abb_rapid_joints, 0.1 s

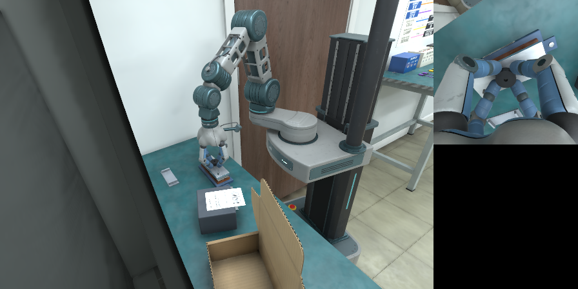R joints 57 -83 9 127 0 44 -2, 420 -5 863, -1 0 -100, 88 48 0, 26, tips 0 -22 156, 22 0 157, 0 23 157, -23 0 157. Torso joints 541. Base. Camera 606 732 1405, -22 -82 -52, -94 31 -9
MoveAbsJ [56.5,-82.8,9.0,127.2,-0.2,44.1,-2.2], vmax, fine, tool0;
g_MoveTo 26.4;
Set_thumb [0.0,-21.9,156.4];
Set_index [21.9,0.0,157.2];
Set_middle [0.0,23.5,156.6];
Set_ring [-23.4,0.0,156.7];
Set_torso [540.8];
Set_base [0.0,0.0,0.0];

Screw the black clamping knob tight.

MoveAbsJ [55.8,-81.5,8.7,127.3,-0.4,44.2,25.9], vmax, fine, tool0;
g_MoveTo 11.8;
Set_thumb [0.0,-14.0,153.0];
Set_index [7.2,0.0,150.5];
Set_middle [0.0,9.2,150.3];
Set_ring [-10.3,0.0,151.1];
